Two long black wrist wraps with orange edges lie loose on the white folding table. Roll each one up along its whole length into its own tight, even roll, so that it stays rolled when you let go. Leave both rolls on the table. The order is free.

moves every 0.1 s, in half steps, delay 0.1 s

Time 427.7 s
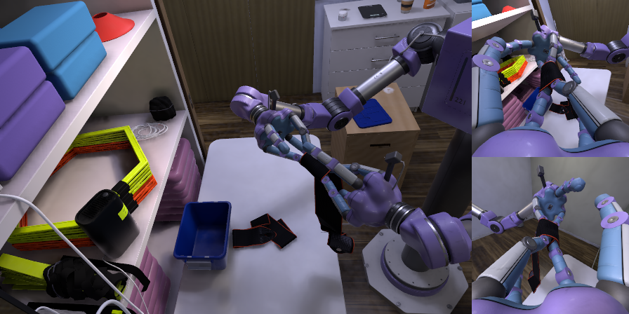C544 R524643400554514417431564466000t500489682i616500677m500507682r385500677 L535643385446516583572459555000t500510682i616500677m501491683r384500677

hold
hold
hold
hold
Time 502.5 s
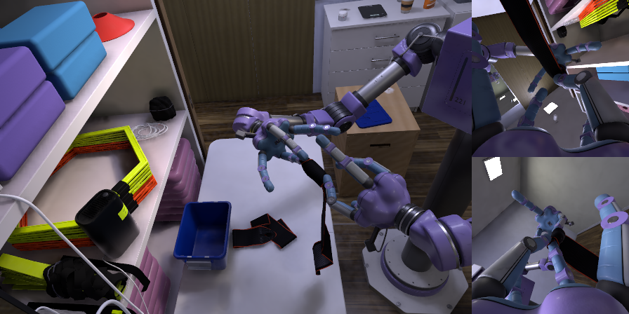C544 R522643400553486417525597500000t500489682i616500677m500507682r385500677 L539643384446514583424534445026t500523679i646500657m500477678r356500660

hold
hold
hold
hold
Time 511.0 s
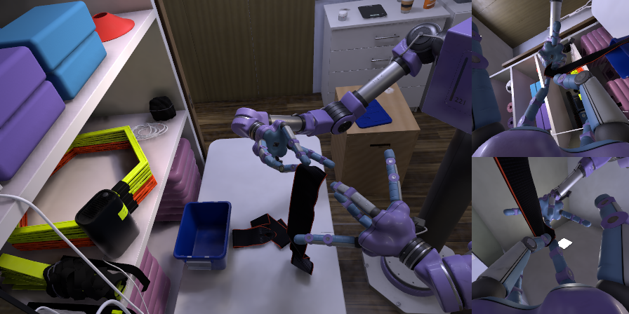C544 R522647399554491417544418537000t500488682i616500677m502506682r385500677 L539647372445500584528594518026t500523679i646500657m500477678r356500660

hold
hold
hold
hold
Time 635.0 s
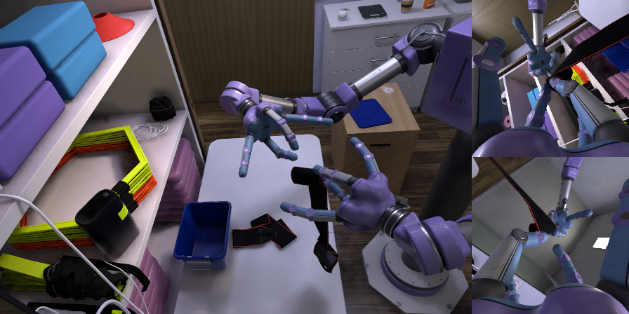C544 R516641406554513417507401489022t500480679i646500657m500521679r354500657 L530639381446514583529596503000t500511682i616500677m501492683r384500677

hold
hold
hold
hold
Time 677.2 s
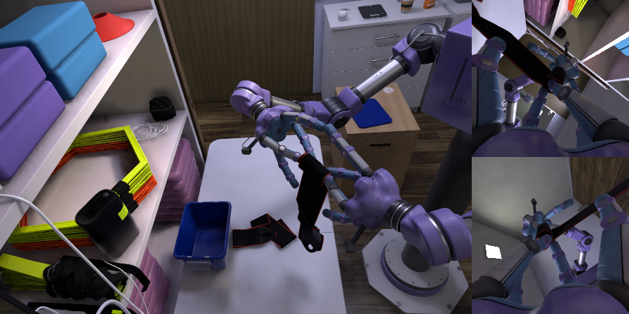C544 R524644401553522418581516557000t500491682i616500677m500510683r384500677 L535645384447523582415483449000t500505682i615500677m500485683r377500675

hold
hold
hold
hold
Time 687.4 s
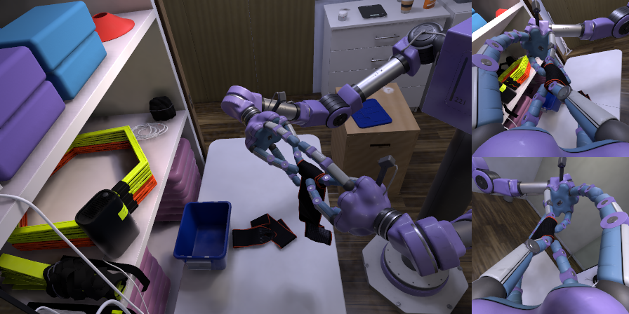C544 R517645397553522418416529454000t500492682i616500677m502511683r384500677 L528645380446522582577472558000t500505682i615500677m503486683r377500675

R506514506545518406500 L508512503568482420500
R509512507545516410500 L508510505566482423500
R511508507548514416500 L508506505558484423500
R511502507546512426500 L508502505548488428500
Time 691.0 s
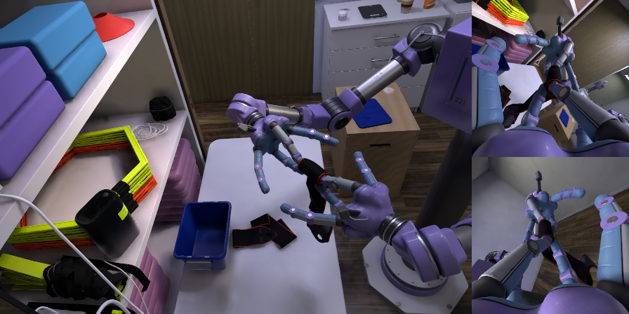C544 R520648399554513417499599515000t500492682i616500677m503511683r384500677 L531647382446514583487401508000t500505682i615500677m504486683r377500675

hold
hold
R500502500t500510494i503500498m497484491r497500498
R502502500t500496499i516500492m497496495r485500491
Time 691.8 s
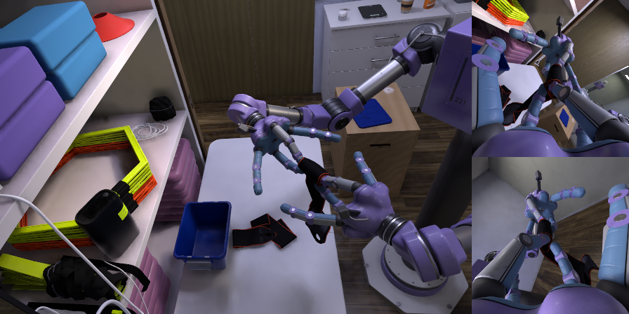C544 R520649399554513417498599515012t500484680i636500665m500515679r365500666 L531647382446514583487401508000t500505682i615500677m504486683r377500675

R495496488462490557500m500501499
R489494489455488570500
R487490489452486582500t500500499i503500497
R487488489455484590500t500501500
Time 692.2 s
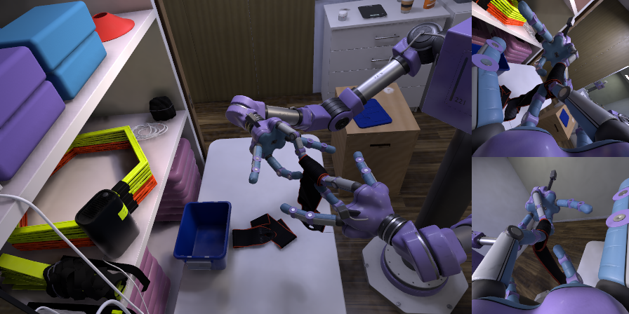C544 R519648397554513417461591489028t500474677i643500660m500522679r354500658 L531647382446514583487401508000t500505682i615500677m504486683r377500675

R487484489455482592500
R489482491453480590500t500502501
R493482492451480588500t500502501
R498480494448480584500t500502501
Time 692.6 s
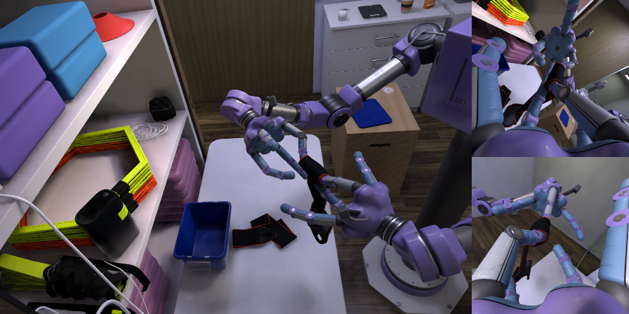C544 R516645395554521418419539457027t500476677i644500660m500522679r354500658 L531647382446514583487401508000t500505682i615500677m504486683r377500675

R502480496446478582500t500502501
R506482500444478581500
R508484501444480577500
R510486505442482573500t500501501
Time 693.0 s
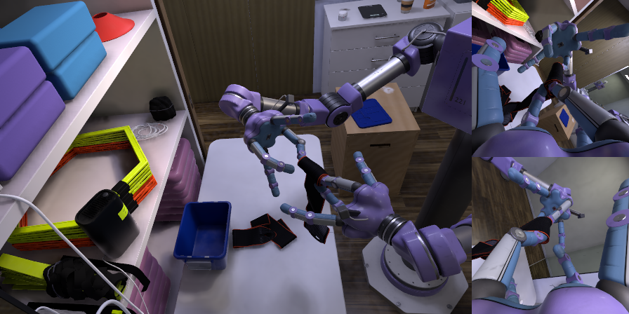C544 R517641394553522418425468443024t500478679i644500660m500522679r354500658 L531647382446514583487401508000t500505682i615500677m504486683r377500675

R511488507439484571500
R513492509439484571500t500501500
R515492509442486577500
R517492509444486583500
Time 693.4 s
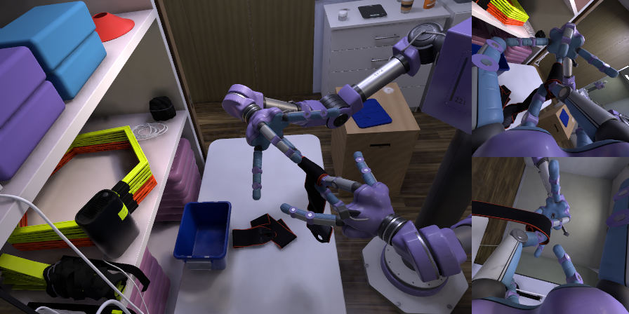C544 R519639395554514417464415462024t500478680i644500660m500522679r354500658 L531647382446514583487401508000t500505682i615500677m504486683r377500675

R517498511446486584500
R515502513446486582500
R515506513446486582500t500500499
R515508511446484584500
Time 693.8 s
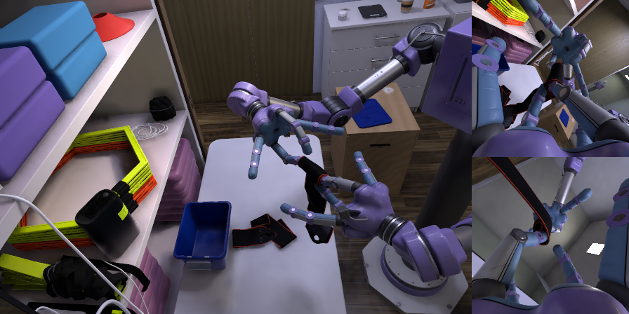C544 R522638397554514417518402495024t500479679i644500660m500522679r354500658 L531647382446514583487401508000t500505682i615500677m504486683r377500675

R515510509449482592500
R513514507454480598500
R511514507455480592500
R506516506454480582500
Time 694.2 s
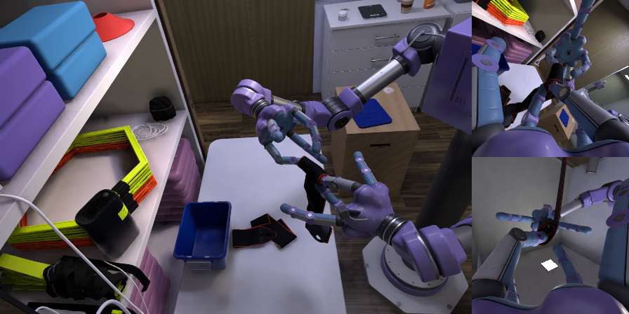C544 R526640399553519418576446537024t500479678i644500660m500522679r354500658 L531647382446514583487401508000t500505682i615500677m504486683r377500675

R500518504455482572500
R498514502463484559500
R498510502473488540500t500504500i502500498m500495500
R500506500487494519500
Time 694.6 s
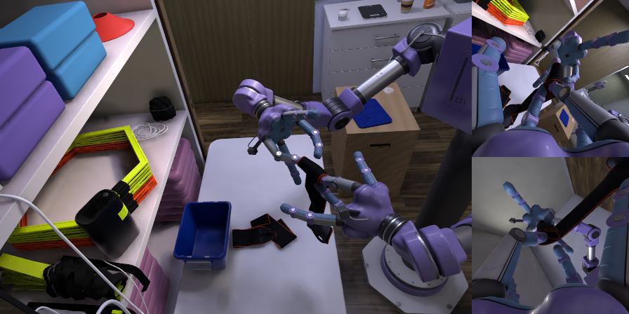C544 R526644400553522418583506555023t500479678i644500660m500522679r354500658 L531647382446514583487401508000t500505682i615500677m504486683r377500675

Rt500504501m500495500
R500500500t500504501m500495500
Rt500504500m500495500
Rt500506500m500494500
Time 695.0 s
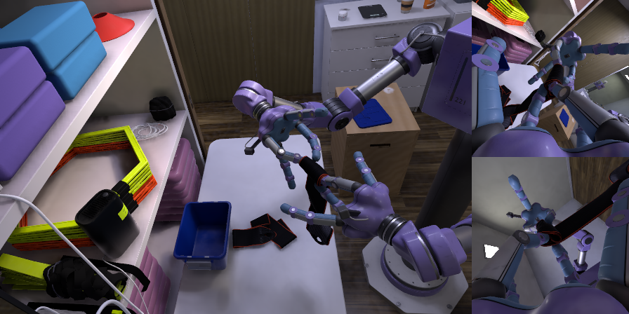C544 R526644400553522418581516557013t500484679i643500660m500516679r354500658 L531647382446514583487401508000t500505682i615500677m504486683r377500675

Rt500506500m500494500
Rt500505500m500494500
Rt500506499m500493500
Rt500507499m500491500
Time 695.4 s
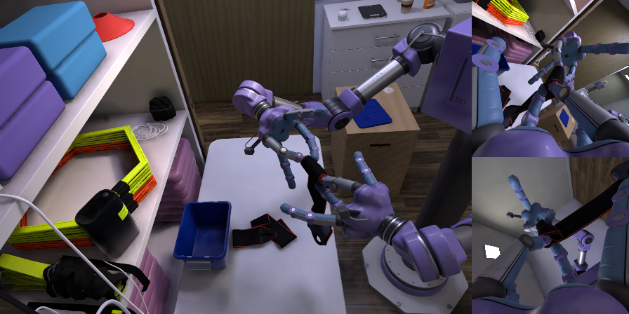C544 R526644401553522418581516557002t500489680i643500661m500511680r354500658 L531647382446514583487401508000t500505682i615500677m504486683r377500675

Rt500508499m500491499
Rt500506496m500489495r501500501
Rt500511494i499500500m500482492r504500504
Rt500513492i495500504m500479490r507500506
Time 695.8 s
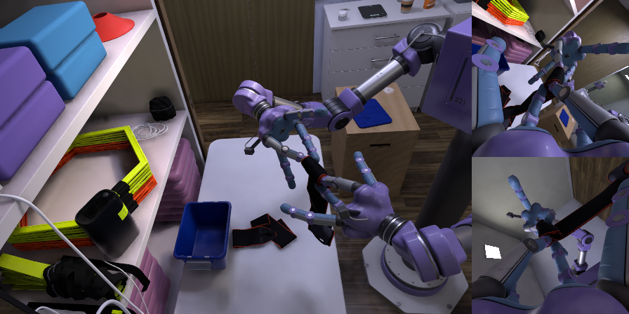C544 R526644401553522418581516557001t500490682i643500661m500511684r354500658 L531647382446514583487401508000t500505682i615500677m504486683r377500675

Rt500513493i492500506r509500507
R498500500i494500505r510500508
Ri496500503r507500505
R498502500i498500501r503500502
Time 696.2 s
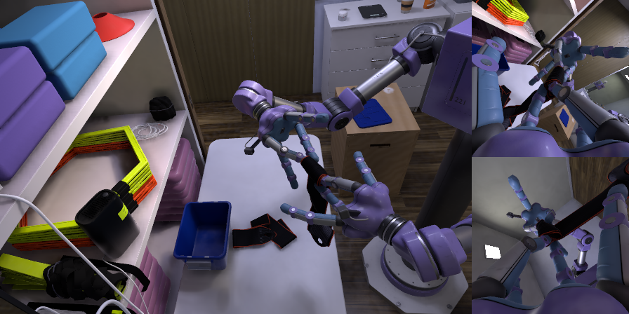C544 R526644401553522418581516557000t500489682i632500669m500509683r367500668 L531647382446514583487401508000t500505682i615500677m504486683r377500675

R496502500r502500501
Rr503500502
R496500498i496500502r504500502
R498498498i495500503r504500503
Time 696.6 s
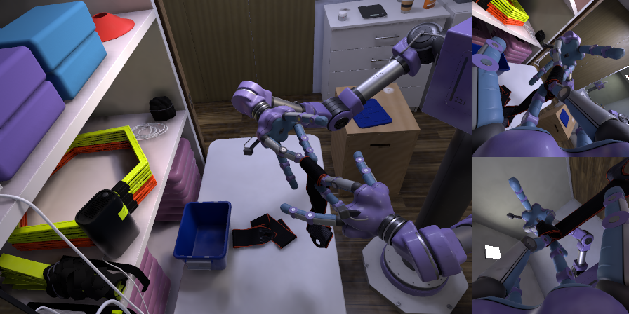C544 R525645401553522418581516557000t500489682i629500671m500509683r371500671 L531647382446514583487401508000t500505682i615500677m504486683r377500675

R498498498i494500503r503500502
Ri495500503r503500501
Ri496500502r498500499
Ri496500502
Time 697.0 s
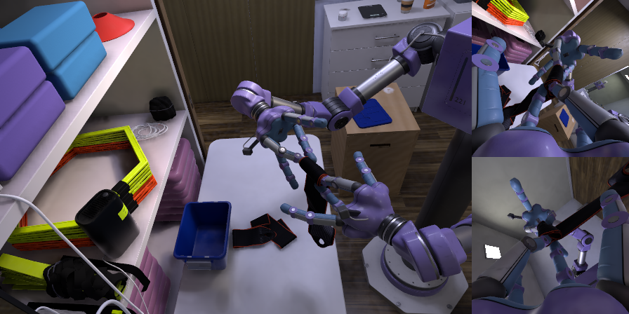C544 R525644400553522418581516557000t500489682i624500674m500509683r374500673 L531647382446514583487401508000t500505682i615500677m504486683r377500675

hold
Ri497500501
hold
Ri498500501
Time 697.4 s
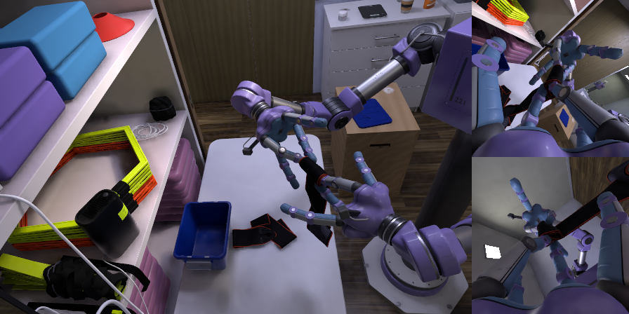C544 R525644400553522418581516557000t500489682i619500676m500509683r373500673 L531647382446514583487401508000t500505682i615500677m504486683r377500675

Ri497500501
hold
hold
hold
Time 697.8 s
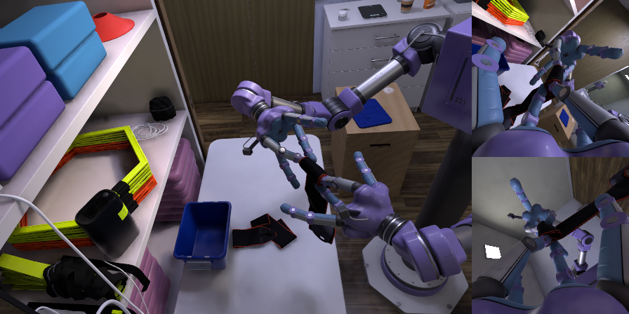C544 R525644400553522418581516557000t500489682i616500677m500509683r373500672 L531647382446514583487401508000t500505682i615500677m504486683r377500675

hold
hold
hold
hold
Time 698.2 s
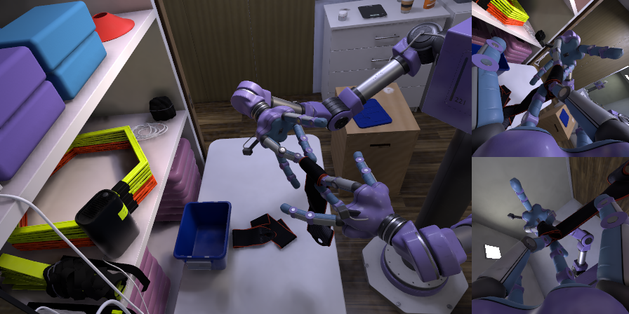C544 R525644400553522418581516557000t500489682i615500677m500509683r373500672 L531647382446514583487401508000t500505682i615500677m504486683r377500675

hold
hold
hold
hold
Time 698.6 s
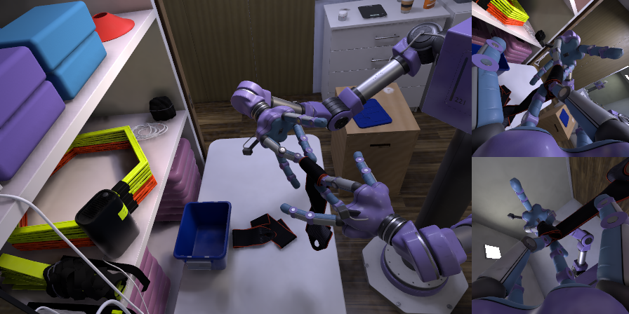C544 R525644400553522418581516557000t500489682i615500677m500509683r373500672 L531647382446514583487401508000t500505682i615500677m504486683r377500675

hold
hold
hold
hold
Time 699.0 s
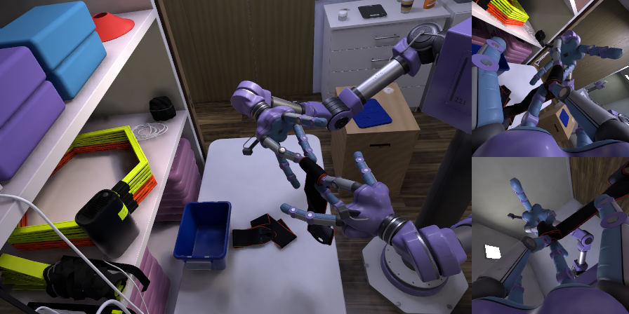C544 R525644400553522418581516557000t500489682i615500677m500509683r373500672 L531647382446514583487401508000t500505682i615500677m504486683r377500675

hold
hold
hold
hold
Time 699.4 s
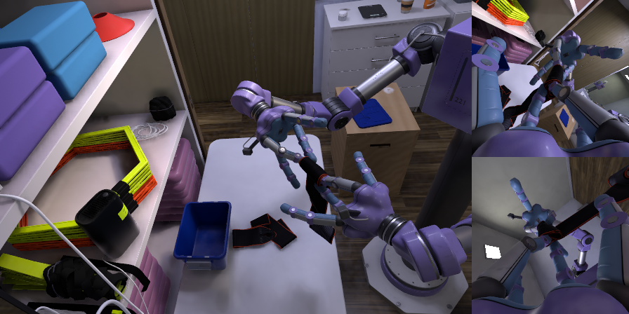C544 R525644400553522418581516557000t500489682i615500677m500509683r373500672 L531647382446514583487401508000t500505682i615500677m504486683r377500675

hold
hold
hold
hold
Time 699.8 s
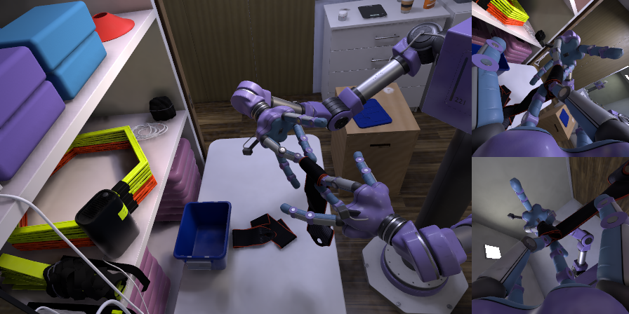C544 R525644400553522418581516557000t500489682i615500677m500509683r373500672 L531647382446514583487401508000t500505682i615500677m504486683r377500675

hold
hold
hold
hold
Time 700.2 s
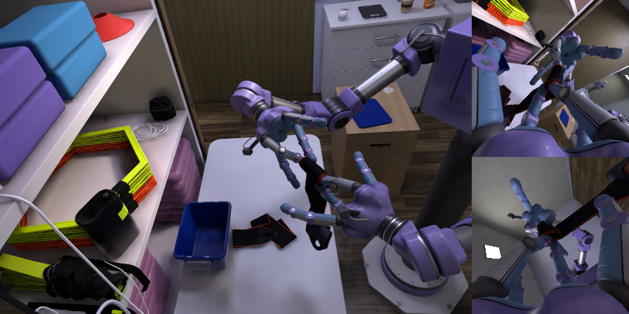C544 R525644400553522418581516557000t500489682i615500677m500509683r373500672 L531647382446514583487401508000t500505682i615500677m504486683r377500675

hold
hold
hold
hold
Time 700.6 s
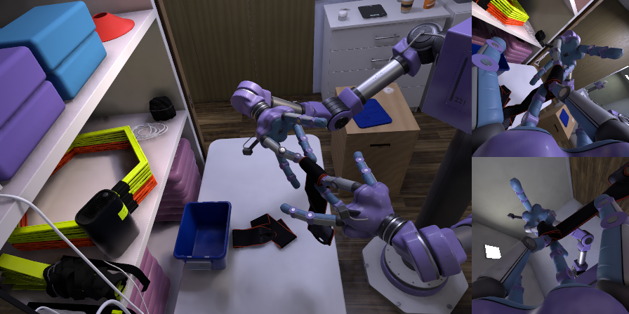C544 R525644400553522418581516557000t500489682i615500677m500509683r373500672 L531647382446514583487401508000t500505682i615500677m504486683r377500675

hold
hold
hold
hold
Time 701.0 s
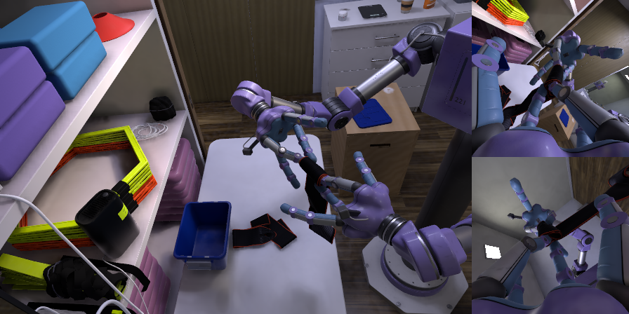C544 R525644400553522418581516557000t500489682i615500677m500509683r373500672 L531647382446514583487401508000t500505682i615500677m504486683r377500675

hold
hold
hold
hold
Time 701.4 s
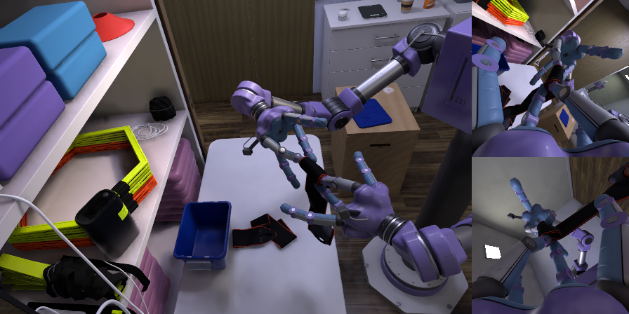C544 R525644400553522418581516557000t500489682i615500677m500509683r373500672 L531647382446514583487401508000t500505682i615500677m504486683r377500675

hold
hold
hold
hold
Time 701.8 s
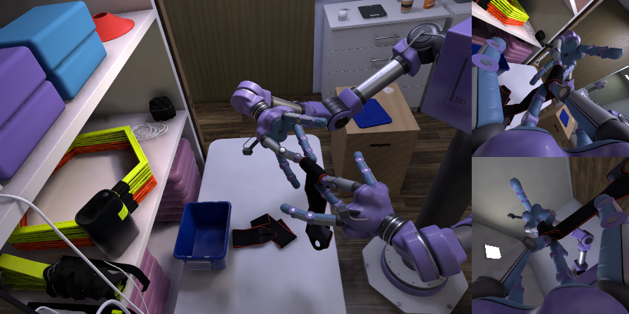C544 R525644400553522418581516557000t500489682i615500677m500509683r373500672 L531647382446514583487401508000t500505682i615500677m504486683r377500675

hold
hold
hold
hold
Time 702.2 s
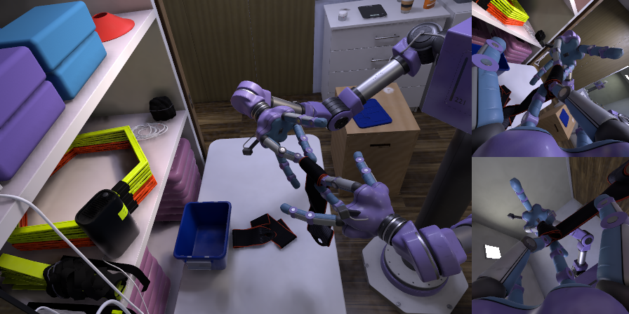C544 R525644400553522418581516557000t500489682i615500677m500509683r373500672 L531647382446514583487401508000t500505682i615500677m504486683r377500675

hold
hold
hold
hold
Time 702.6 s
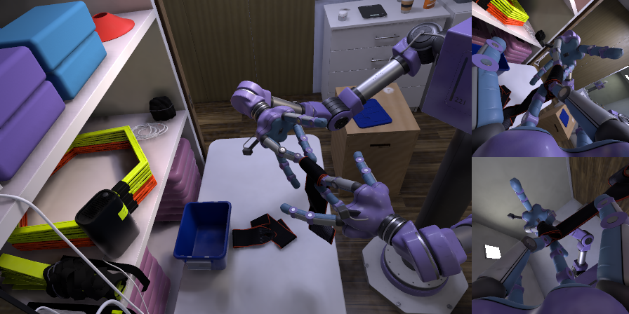C544 R525644400553522418581516557000t500489682i615500677m500509683r373500672 L531647382446514583487401508000t500505682i615500677m504486683r377500675

hold
hold
hold
hold
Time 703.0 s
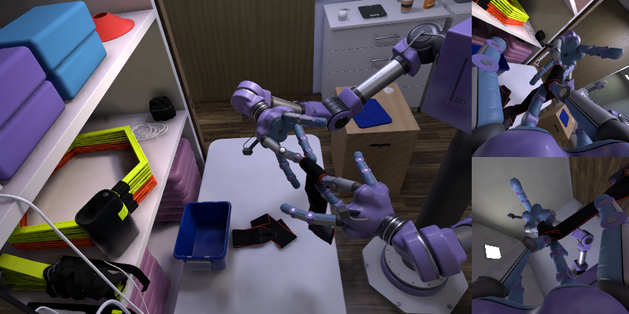C544 R525644400553522418581516557000t500489682i615500677m500509683r373500672 L531647382446514583487401508000t500505682i615500677m504486683r377500675

hold
hold
hold
hold
